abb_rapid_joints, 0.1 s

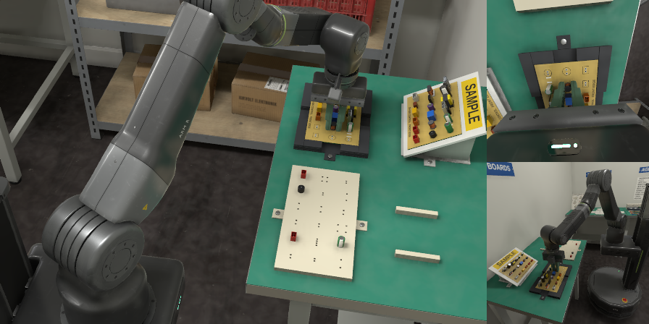R joints -60 54 62 0 64 152, 429 503 18, 0 0 -100, -100 3 0, 12. Torso joints 381. Base. Camera 374 -618 960, -9 72 -69, 99 14 1
MoveAbsJ [-59.7,53.9,62.2,0.0,64.1,151.6], vmax, fine, tool0;
g_MoveTo 11.9;
Set_torso [381.0];
Set_base [0.0,0.0,0.0];

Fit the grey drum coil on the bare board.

MoveAbsJ [-59.6,53.7,62.5,0.3,63.6,151.3], vmax, fine, tool0;
g_MoveTo 26.9;
Set_base [0.1,0.0,0.0];
